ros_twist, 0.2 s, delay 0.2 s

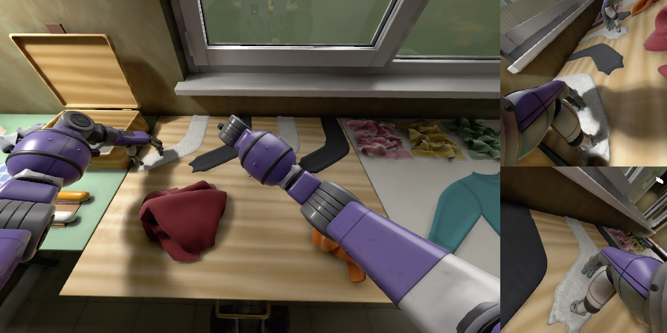R 582 -39 806, 2 -2 -100, 60 -80 3, 60, tips 15 10 124, 21 84 125, 4 84 125, -13 84 121. L 581 383 806, 1 -2 -100, -66 75 -2, 60, tips 15 -9 124, 21 -84 126, 4 -85 125, -12 -85 122. Base. Head 0 53. Camera 165 0 1294, 61 0 -79, 0 -100 0

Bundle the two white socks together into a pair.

right_twist: {linear: {x: 0.000, y: 0.001, z: -0.015}, angular: {x: 0.00, y: 0.00, z: 0.00}}
right_gripper: {position: 0.060}
right_thumb: {thumb_x: 0.000, thumb_y: 0.000, thumb_z: 0.000}
right_index: {index_x: 0.000, index_y: 0.000, index_z: 0.000}
right_middle: {middle_x: 0.000, middle_y: 0.000, middle_z: 0.000}
right_ring: {ring_x: 0.000, ring_y: 0.000, ring_z: 0.000}
left_twist: {linear: {x: 0.000, y: 0.000, z: -0.016}, angular: {x: 0.00, y: 0.00, z: 0.00}}
left_gripper: {position: 0.060}
left_thumb: {thumb_x: 0.000, thumb_y: 0.000, thumb_z: 0.000}
left_index: {index_x: 0.000, index_y: 0.000, index_z: 0.000}
left_middle: {middle_x: 0.000, middle_y: 0.000, middle_z: 0.000}
left_ring: {ring_x: 0.000, ring_y: 0.000, ring_z: 0.000}
cmd_vel: {linear: {x: 0.000, y: 0.000}, angular: {z: 0.00}}
head: {pan: 0.00, tilt: 0.00}
